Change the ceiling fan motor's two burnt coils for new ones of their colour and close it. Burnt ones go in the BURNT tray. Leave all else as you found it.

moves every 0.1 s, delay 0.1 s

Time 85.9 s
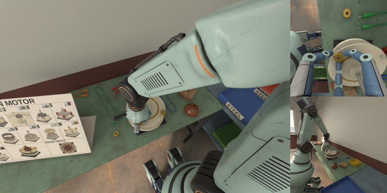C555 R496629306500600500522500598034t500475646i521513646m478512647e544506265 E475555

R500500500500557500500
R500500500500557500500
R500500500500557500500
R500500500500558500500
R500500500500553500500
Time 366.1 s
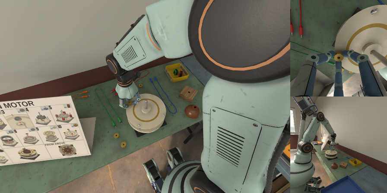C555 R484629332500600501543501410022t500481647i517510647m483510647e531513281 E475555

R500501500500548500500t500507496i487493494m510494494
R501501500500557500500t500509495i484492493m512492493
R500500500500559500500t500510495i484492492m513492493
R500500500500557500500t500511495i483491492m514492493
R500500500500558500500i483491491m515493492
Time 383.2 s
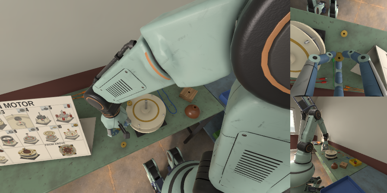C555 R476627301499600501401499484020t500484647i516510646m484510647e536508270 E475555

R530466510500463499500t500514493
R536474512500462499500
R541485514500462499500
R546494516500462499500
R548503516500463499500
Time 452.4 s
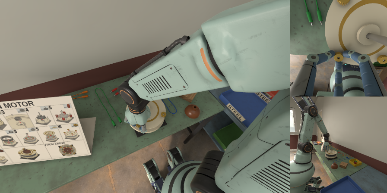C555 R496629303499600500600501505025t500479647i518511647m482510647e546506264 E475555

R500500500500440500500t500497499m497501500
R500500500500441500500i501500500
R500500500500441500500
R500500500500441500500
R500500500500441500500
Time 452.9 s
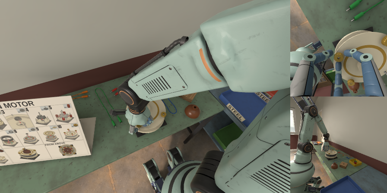C555 R496629303500600500539500592034t500475646i521512646m478512646e545506264 E475555

R500500500500441500500
R500500500500441500500
R500500500500441500500
R500500500500442500500
R500500500500442500500
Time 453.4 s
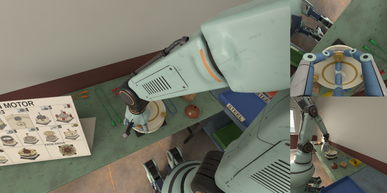C555 R496629303499600501434499575033t500475646i521512646m478512646e546506264 E475555

R500500500500440500500
R500500500500440500500
R500500500500441500500
R500500500500441500500
R500500500500440500500
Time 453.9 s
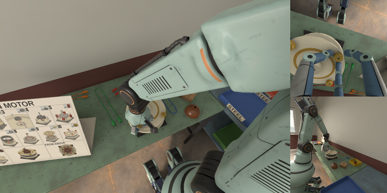C555 R496629303499600500404499473033t500475646i521512646m478512646e546506264 E475555

R500500500500440500500
R500500500501441500500
R500500500501446500500
R500500500500465500500
hold
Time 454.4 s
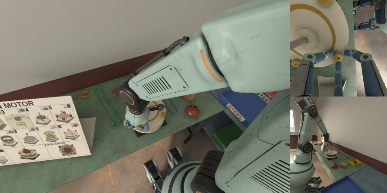C555 R496629303499600501475500403033t500475646i521512646m478512646e546506264 E475555

R500500500500498500500
hold
hold
Rt500504500i496498500m504498500
R500500500500501500500
Rt500504500i496498500m504498500
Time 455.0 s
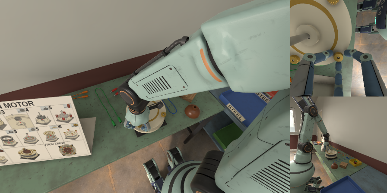C555 R496629303499600500480500402032t500476646i521512646m479512646e546506264 E475555

R500500500500502500500t500504500i496498500m504498500
R500500500500505500500t500504500i496498500m504498500
R500500500500511500500t500504500i498499500m504498500
R500500500500529500500t500501500m501500500
R500500500500548500500t500505497i493496496m506496496
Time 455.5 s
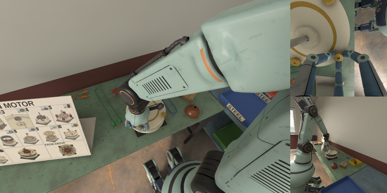C555 R496629303499600501474500403022t500481647i517510647m484509647e546506264 E475555

R500500500500557500500t500509495i487493493m511492493
R500500500500558500500t500513493i483490490m515489490
R500500500500558500500i485491491m514489491
R501500500500559500500t500512495i485491492m514489492
R501499500500559500500i486491492
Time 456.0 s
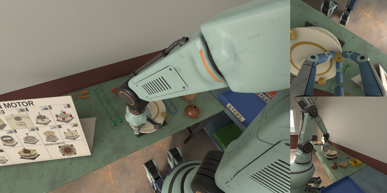C555 R496629303499600501404500473019t500482646i514509646m486510646e546506264 E475555

R500499500499558500500
R500500500500559500500
R501500499500559500500
R501499499500558501500
R500500499500558500500m513488491
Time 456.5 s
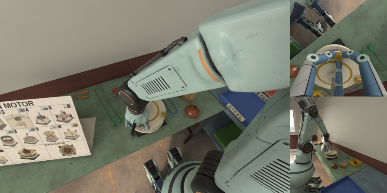C555 R496629303500600501433499575019t500482646i514509646m485510646e545506264 E475555

R500500499500558500500
R500500499500558500500
R500500499500559500500
R500500499500558500500
R500500499500559501500
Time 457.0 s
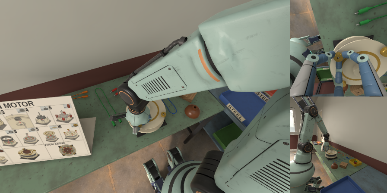C555 R496630303500600501536500593019t500482646i514509646m485509646e545506264 E475555

R500500499500559501500
R499500499500558500500
R499500499500558500500t500512494m512487492
R499500500500559500500
R499500500500555500500
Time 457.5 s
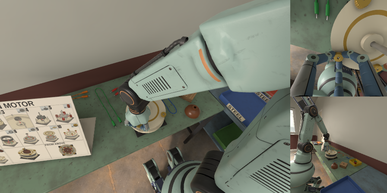C555 R497630303499600500598500521019t500482646i515509646m486510646e545506264 E475555

R499499500500534500500
Ri484494492m511485492
hold
hold
Rt500506497i492497496m506493496
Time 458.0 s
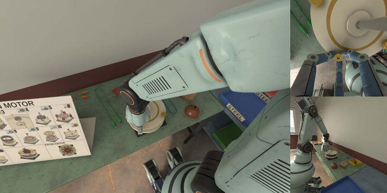C555 R497630303499600500591501459019t500482646i516507646m486510646e545506264 E475555

R499500501500496500500t500499500i500499500m501500500
R499500501500476500500t500498500i502501500m498501500
R499499500500454500500t500496500i504501500m497502500
R500500500500444500500t500496500i503501500m497502500
R500500500500443500500t500498500
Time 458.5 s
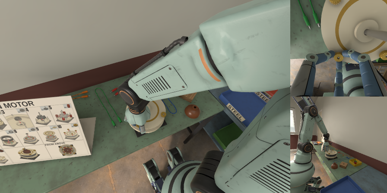C555 R496629303500600500600501493025t500479646i519509646m484511646e545506264 E475555

R500500500500443500500t500499500i502502500m497501500
R500500500500443500500t500499500i501502500m497500500
R500500500500442500500i501502500
R500500500500446500500
R500500500500467500500
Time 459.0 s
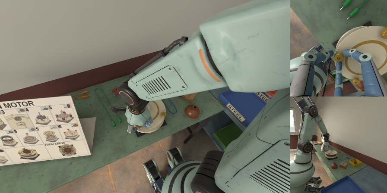C555 R496629303500600501552500585031t500476646i521511646m480513646e545506264 E475555

R500500500500488500500i500501500m499500500
hold
hold
Rt500504500i496498500m503497500
R500500500500501500500
hold
